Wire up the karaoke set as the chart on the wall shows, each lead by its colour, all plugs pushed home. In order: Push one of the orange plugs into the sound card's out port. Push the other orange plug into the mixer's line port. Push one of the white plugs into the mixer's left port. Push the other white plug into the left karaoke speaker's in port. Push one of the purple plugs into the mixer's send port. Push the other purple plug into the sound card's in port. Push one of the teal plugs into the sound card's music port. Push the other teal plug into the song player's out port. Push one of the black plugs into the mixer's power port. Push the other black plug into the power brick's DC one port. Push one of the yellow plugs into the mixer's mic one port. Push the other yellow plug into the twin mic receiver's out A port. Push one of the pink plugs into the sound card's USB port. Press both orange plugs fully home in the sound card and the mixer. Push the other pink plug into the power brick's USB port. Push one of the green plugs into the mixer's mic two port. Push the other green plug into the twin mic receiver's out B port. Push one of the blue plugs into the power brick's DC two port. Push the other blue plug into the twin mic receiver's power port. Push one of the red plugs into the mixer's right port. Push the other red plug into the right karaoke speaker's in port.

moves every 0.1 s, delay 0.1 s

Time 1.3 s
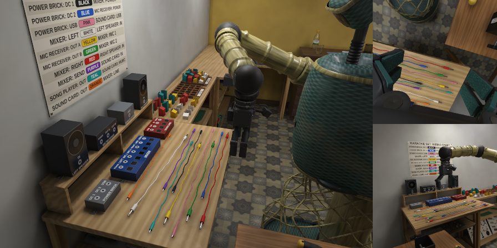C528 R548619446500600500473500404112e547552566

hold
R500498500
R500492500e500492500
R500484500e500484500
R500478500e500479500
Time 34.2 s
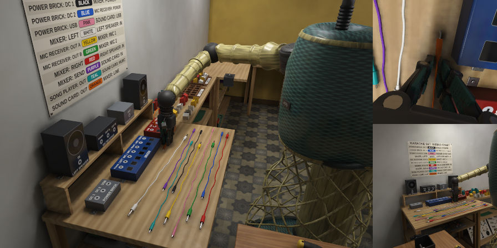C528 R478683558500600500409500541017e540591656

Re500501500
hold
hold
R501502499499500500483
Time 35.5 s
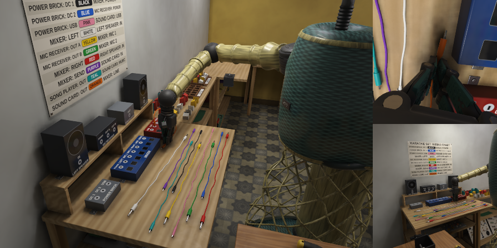C528 R480680558499600500411500545006e541591657

R524496490500523499500e504504502
R521504492501520498500
R515509494501512498500
R509510496500506499500
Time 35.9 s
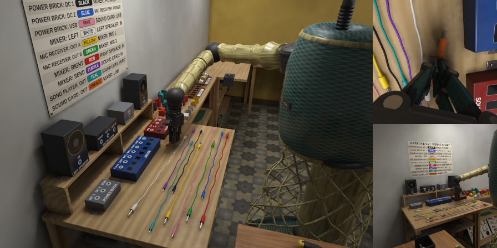C528 R489678554500600500428499570006e543592658

R505508498
R502506499
R500504500
R500503500
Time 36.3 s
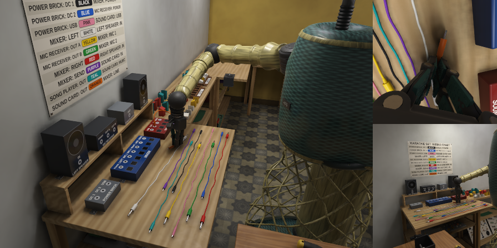C528 R492682553501600500432500574006e542593658

R500502499
hold
hold
hold
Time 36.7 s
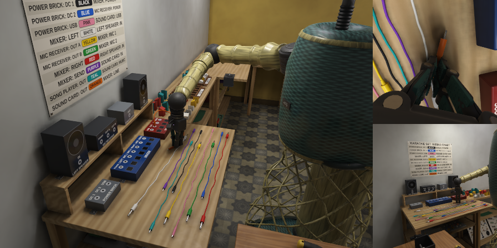C528 R492683553501600500432500574006e542593657

hold
hold
R500500500500500500517
hold
hold
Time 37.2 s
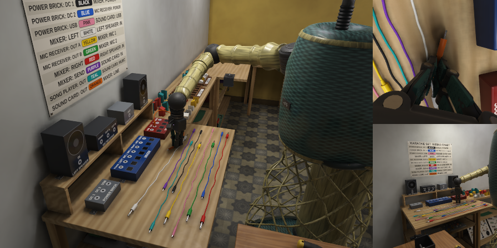C528 R492683553501600500432500573006e542593657

hold
hold
hold
hold
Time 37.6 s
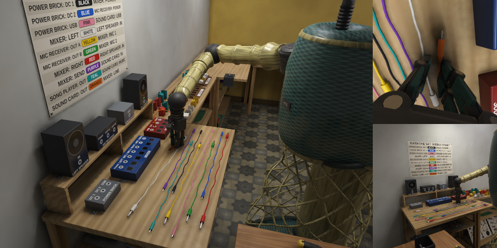C528 R492683553501600500432500573023e542593657

hold
R501499499500500501511
R500492498498500503500
R499486497495499506500
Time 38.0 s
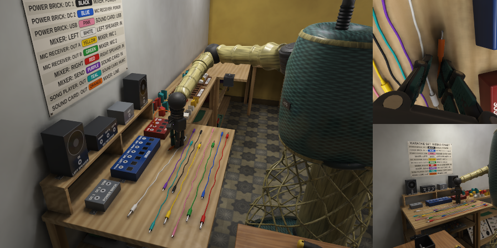C528 R492682553500600500432500573023e542593657

R498486497491499510500
R498491497487499514500
R499494497485498516500
R499495497484498517500
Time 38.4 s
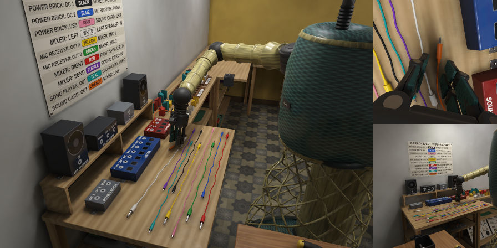C528 R491678552487598488431499573034e550591664

R498495497483498517500
R498495497483498516500
R498495497484498516500
R498495497484499517500
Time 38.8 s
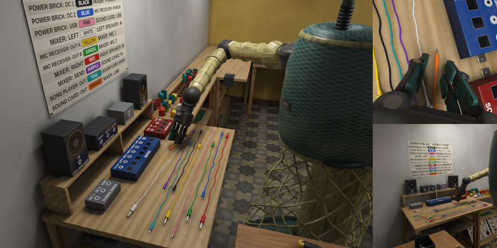C528 R490675551465587465429500571034e564590672

R499495496483499517500
R499495496483498516500
R499496497486498513500
R499497497489499511500
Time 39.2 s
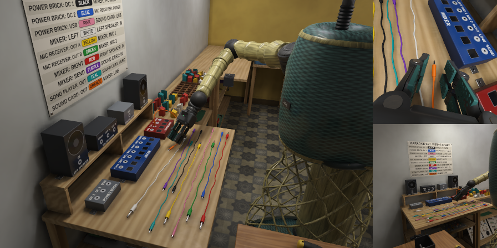C528 R489674550449569448428499570034e575590677

R499497498490499509500
R499496498491499508500
R499496498492499508500
R499497497493499507500
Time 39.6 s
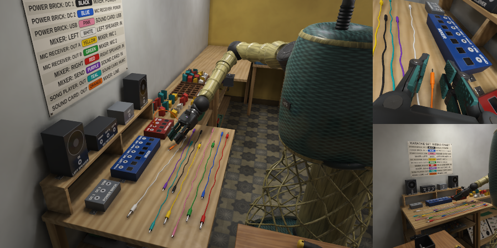C528 R488672549441550436427500568034e580593678

R499497497493499506500
R499498497495500505500e506511500
hold
hold
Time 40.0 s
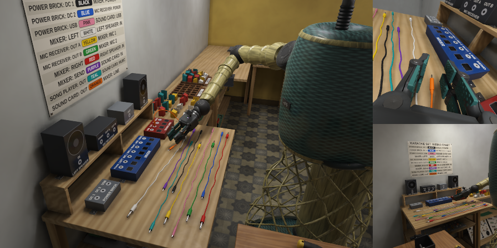C528 R488671548438538432426500567034e584599679

hold
R499502501500498500484
R497506503500495500500
R497509503500493500500
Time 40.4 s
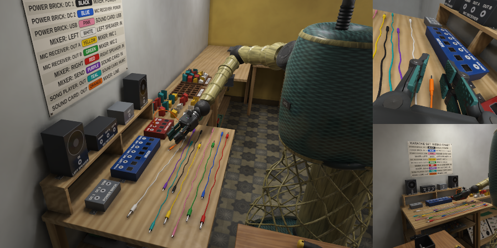C528 R488671548438538431425500567033e584599679

R498510502500491500500
R498510501500491500500
R499512502500493500500
R499512501
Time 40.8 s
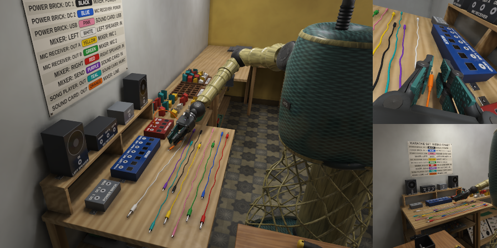C528 R486675549446537425419500558018e586604678

R500511500
R500508500
R500506500
R500503499
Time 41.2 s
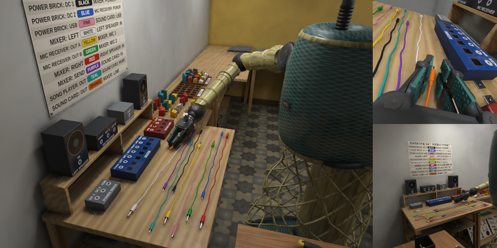C528 R486680550449537422416500555018e588611677

hold
hold
R500501499500500500482
hold
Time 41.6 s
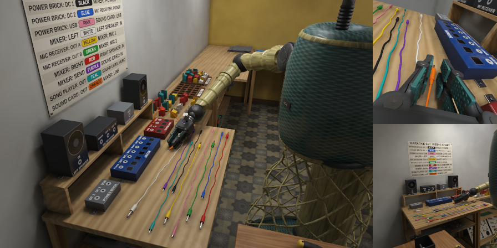C528 R486681550449537422416500555017e589611677

hold
hold
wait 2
R499488499501500501500
R499474499502500503500
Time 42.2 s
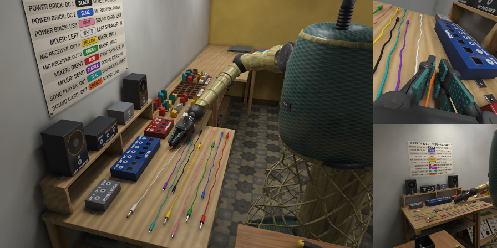C528 R486681550449537422416500555009e589612677

R497466498504501508500
R495464496506502515500
R494467495508502517500
R495476495508502514500e492484501
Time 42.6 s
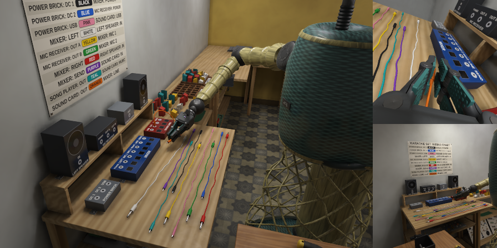C528 R485668549444535425418486556009e586601679

R494482495509503512500e493491500
R495486496509503510500
R496488496508503509500
R495487496508502510500
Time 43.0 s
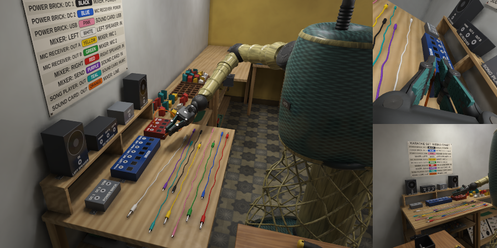C528 R482660547435533432424465555009e583596679

R493487495512502511500
R492486494517503511500
R491486493521504511500
R490488493524502511500
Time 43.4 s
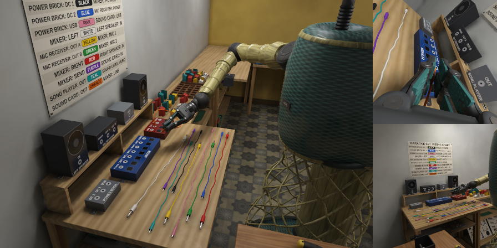C528 R480655546428532438432447551009e579595678

R490489492528500509500
R489491492531498507500
R489493491534495505500e469498486
R489494493536493502500e468497485
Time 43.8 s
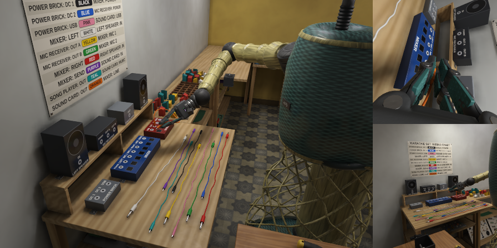C528 R476650543422541453443423528009e569593674

R489495494536491500500
R489496494534489498500
R489497494534487495500
R489498495533485493500
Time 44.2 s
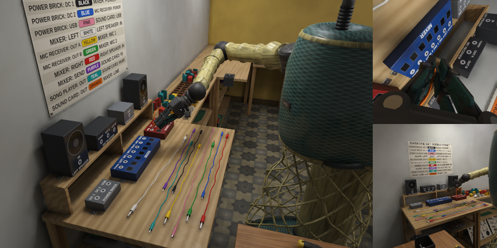C528 R471648540424558470446419479009e555591667

R488498496532483491500e465483477
R488499498531483490500
R488499499529482488500
R487500500527482486500
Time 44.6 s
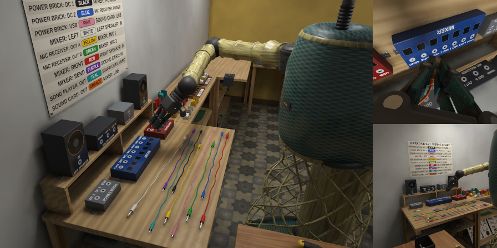C528 R467647538436576486450445433009e541583657

R486501500525482484500e468483471
R485505502521484485500
R482512503516488488500
R481517504510493492500
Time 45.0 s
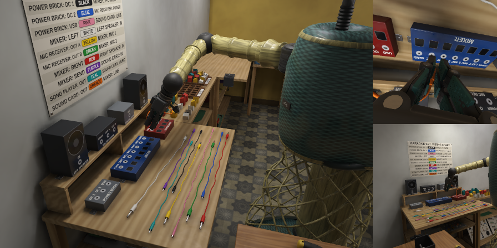C528 R461648539457590505468490406009e528575646

R485519503
R491515502
hold
R500501500
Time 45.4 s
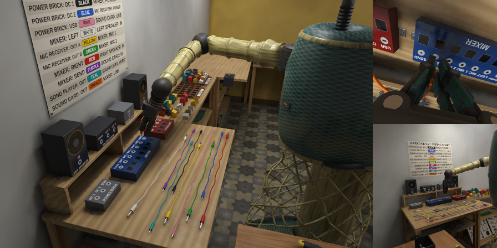C528 R454656540463592511474501404009e524576641

hold
hold
hold
hold
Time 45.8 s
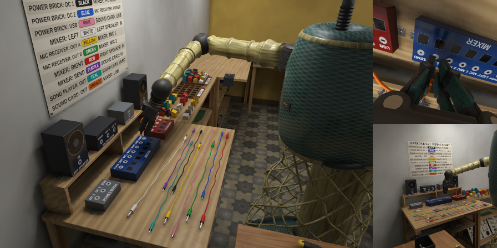C528 R454656540463592510474500404009e524576641

R499504500
R498510500501500500500
R497514500e497508496
R497515501e498508497
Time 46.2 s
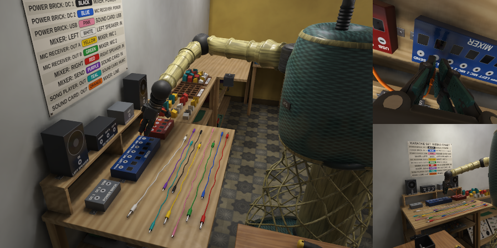C528 R454658540463592511474501404009e523577641

R498513501e499507498
R500510500e499505498
R501507499e499505498
R501505499
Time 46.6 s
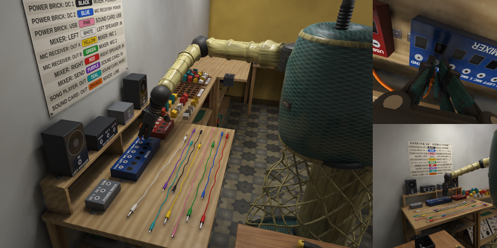C528 R453664541463592511473501404009e523580640

R500503500
R500503500
R500503499
R501504499
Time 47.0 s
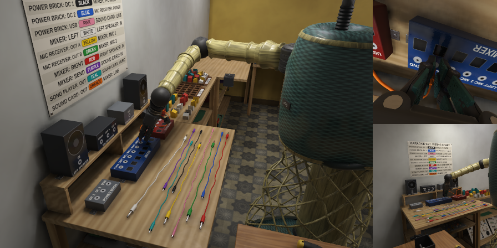C528 R453666541463592511474501404009e523581640

hold
R500502500
hold
hold
R500504500
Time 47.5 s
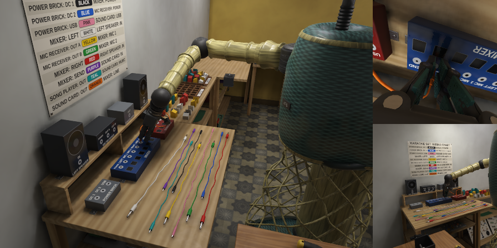C528 R453667541463592511474501404009e523581640

R500507500
R500508500
R500507500
R500509500
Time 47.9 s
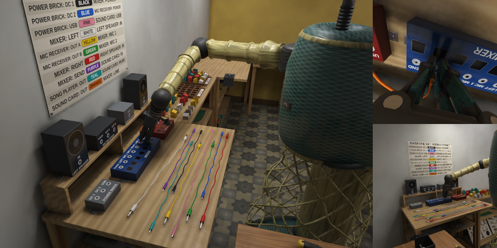C528 R453668541462592511474501404009e522581639

R500510500
R500511500
R500510500
R500509500500499498500
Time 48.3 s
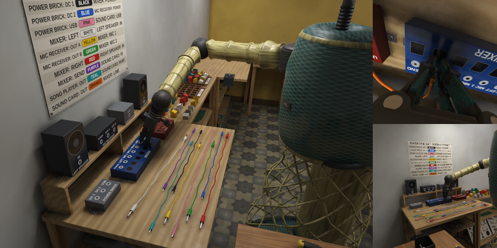C528 R453669541462592511473501404009e522582639

hold
hold
R500504500
R500499500
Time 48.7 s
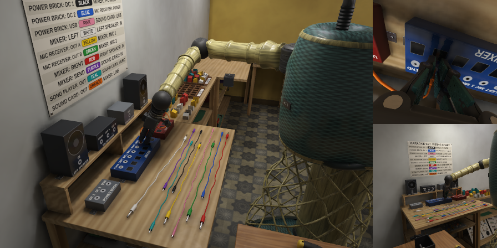C528 R453669541461591512474501403009e522582639

R500498500500500498500
hold
hold
R500499500500500500511
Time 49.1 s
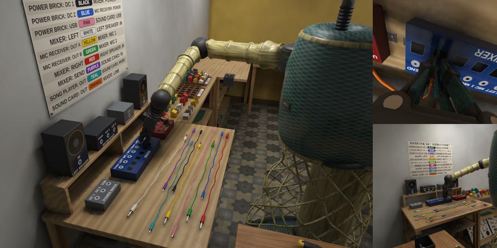C528 R453669541463592511474501403009e522581639

hold
hold
R501499499
hold
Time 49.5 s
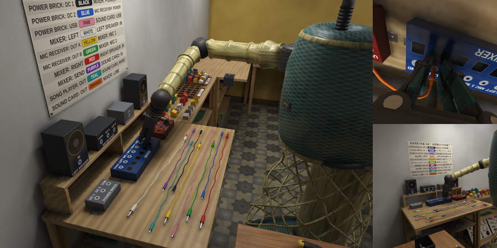C528 R453669541463592511474501403021e522581639

hold
hold
R505488498500500500513
R511476496500500501500e504493505
R517465494497499504500e511491513
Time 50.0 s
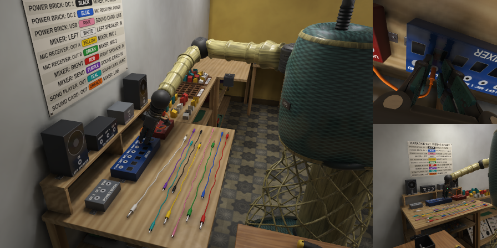C528 R453667541463592511474501403023e522580639

R521462494493498507500e520492523
R519468495485496513500
R516477497479495518500
R516483498475493519500
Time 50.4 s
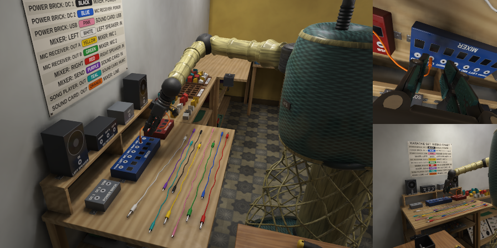C528 R461652538453588500478488403034e531578649

R516485498473491517500
R517488500472489514500
R518490501472486511500
R520494503474482508500e555508529
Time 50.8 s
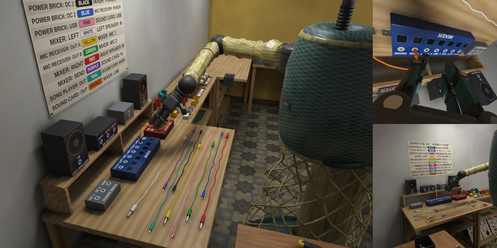C528 R468646538436567463496449414034e553582666

R519497505478479506500
R513499505486484504500
R506499502494491502500
R503501500498495500500
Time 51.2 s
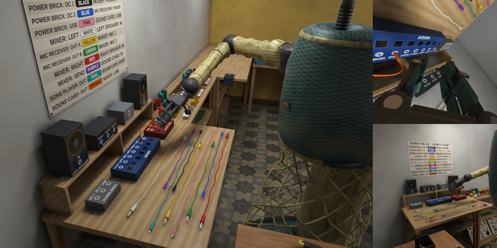C528 R474644540444547432519427434034e570582676

R502500500499497500500
R502500501499497500500
R502501500499497500500
R503501496499496500500
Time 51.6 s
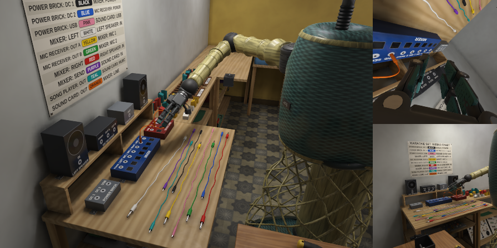C528 R476644540449544426524425438034e571579676

R505502495500495499500
R504500498500496499500
R502499501500497500500
R500499504
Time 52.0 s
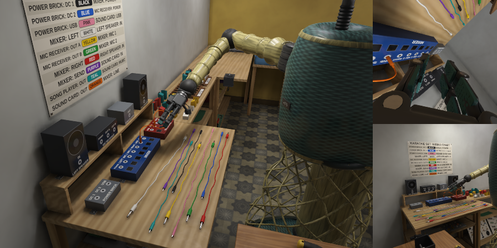C528 R477644539453544423527424441034e568573675

R500500498499498500500
R502502490498497500500e476469485
R502503489499496500500e472461481
R502502497500497500500e476456480
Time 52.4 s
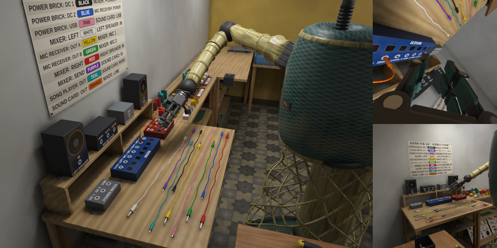C528 R478644538456542420530423443034e562562671

R502499507501497499500e481450479
R501496513e487452480
R500497509501498500500e491467485
R501500503501498500500e494483491
